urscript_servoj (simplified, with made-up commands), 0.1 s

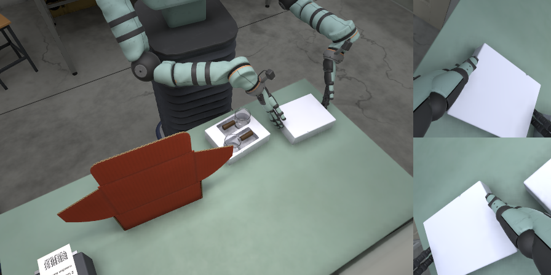R joints 33 -1 -50 81 43 -64 145, 403 200 91, -3 96 -29, 55 -22 -81, 25, tips 48 87 62, 22 121 82, 3 129 86. L joints -3 34 8 102 97 -87 99, 394 299 91, 14 -95 -28, -50 -31 81, 25, tips 47 -87 63, 23 -121 81, 4 -129 86. Torso joints 328. Base. Camera 917 -259 800, -54 19 -82, 36 93 -2
right: servoj([0.5807, -0.0201, -0.8744, 1.4192, 0.7549, -1.1157, 2.5369])
right: rq_move(176)
right: set_thumb([0.048, 0.087, 0.062])
right: set_index([0.022, 0.121, 0.082])
right: set_middle([0.003, 0.129, 0.086])
left: servoj([-0.0590, 0.5874, 0.1433, 1.7717, 1.6943, -1.5128, 1.7254])
left: rq_move(177)
left: set_thumb([0.047, -0.087, 0.063])
left: set_index([0.023, -0.121, 0.081])
left: set_middle([0.004, -0.129, 0.086])
set_torso([0.328])
set_base([0.000, 0.000, 0.0000])

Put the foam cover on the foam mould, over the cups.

right: servoj([0.6040, -0.0209, -0.9007, 1.3948, 0.7511, -1.0911, 2.5599])
right: set_thumb([0.047, 0.087, 0.062])
right: set_index([0.022, 0.119, 0.083])
right: set_middle([0.003, 0.128, 0.086])
left: servoj([-0.0549, 0.5663, 0.1420, 1.7758, 1.6729, -1.5200, 1.7333])
left: rq_move(176)
left: set_thumb([0.047, -0.087, 0.062])
